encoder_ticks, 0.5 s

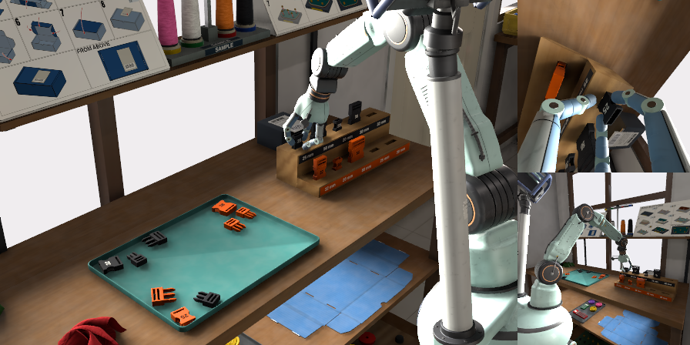R joints 18 20 95 18 37 -26, 548 -151 123, 34 2 -94, 94 -8 33, 31, tips 0 -21 145, 22 9 146, -23 10 146. Torso joints 162. Base. Camera -492 1137 879, 61 -65 -46, -73 -68 -1
2258,2275,3132,2248,2468,1755,31,0,-21,145,22,9,146,-23,10,146,162,0,0,2048

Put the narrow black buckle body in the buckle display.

2258,2275,3132,2248,2468,1755,46,0,-32,147,27,15,147,-27,16,147,162,0,0,2048
